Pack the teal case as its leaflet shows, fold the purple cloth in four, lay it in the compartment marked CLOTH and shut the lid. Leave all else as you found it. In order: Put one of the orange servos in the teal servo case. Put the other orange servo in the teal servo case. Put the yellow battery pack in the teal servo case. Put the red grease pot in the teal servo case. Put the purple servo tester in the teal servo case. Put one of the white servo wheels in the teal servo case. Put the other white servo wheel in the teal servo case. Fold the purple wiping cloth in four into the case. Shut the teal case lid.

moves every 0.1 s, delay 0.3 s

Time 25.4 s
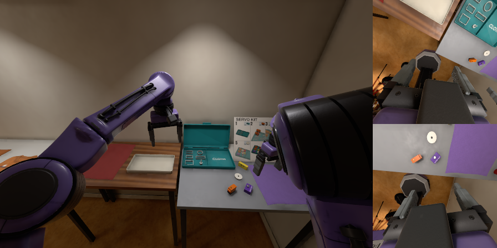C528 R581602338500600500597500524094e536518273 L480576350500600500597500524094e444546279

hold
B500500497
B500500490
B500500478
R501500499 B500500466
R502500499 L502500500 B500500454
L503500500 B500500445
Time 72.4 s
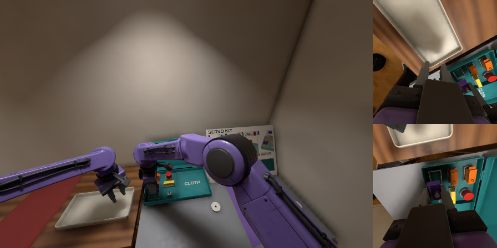C528 R460638343501600500485501599031e522548299 L427631329500600500560500580029e388553259

R499502500
hold
hold
hold
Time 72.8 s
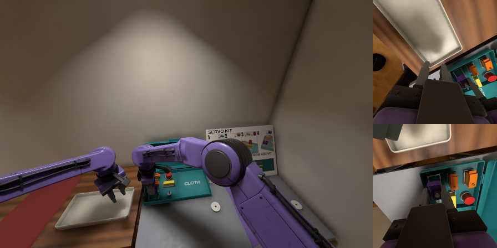C528 R459640343501600500486500599031e522550301 L427631329500600500560500580029e388553259

R500508500500500501500
R500515500500500502500
R500521500
R500522501
R500519500500501501500
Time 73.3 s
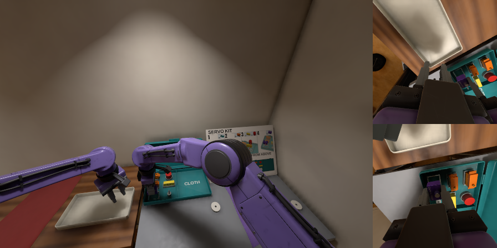C528 R459642343500600500486500599031e522551301 L427631329500600500560500580029e388553259

R500515500
R500513499
R500512500
R500510500
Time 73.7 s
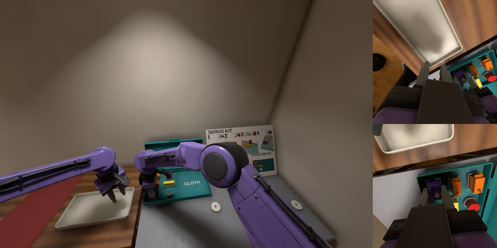C528 R459648343499600500486500599031e521554302 L427631329500600500560500580029e388553259

hold
hold
hold
hold
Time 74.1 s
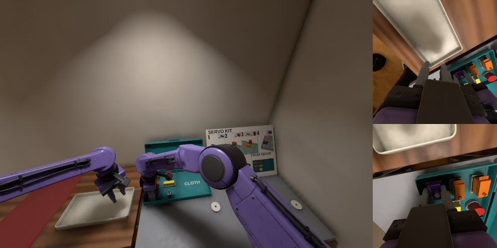C528 R458651343499600500487500599031e521556303 L427631329500600500560500580029e388553259

R500502500500500500510
hold
R500501500
hold
R501491500
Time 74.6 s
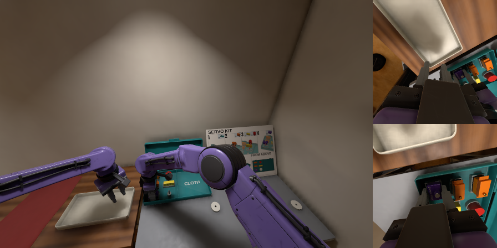C528 R458652343499600500486500599041e521556303 L427631329500600500560500580029e388553259

R502475500
R511462499500502500500
R528455498500506500500
R549463497500513500500
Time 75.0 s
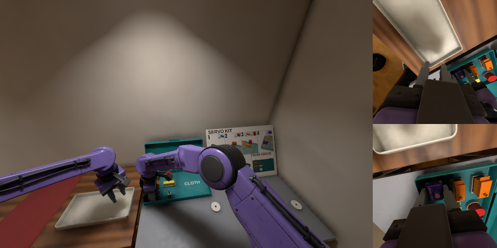C528 R459651343499600500486500599041e521555302 L427631329500600500560500580029e388553259

R567476496500518500500
R579489495499524500500
R584497495499527500500
R586500494499531500500
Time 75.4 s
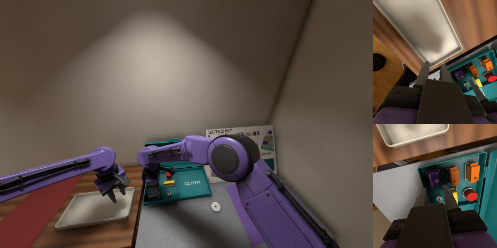C528 R468638343498600501494499600041e531541300 L427631329500600500560500580029e388553259

R586500494499533499500e545472484
R587500494499535499500
R586500494499537499500
R587501494499538499500
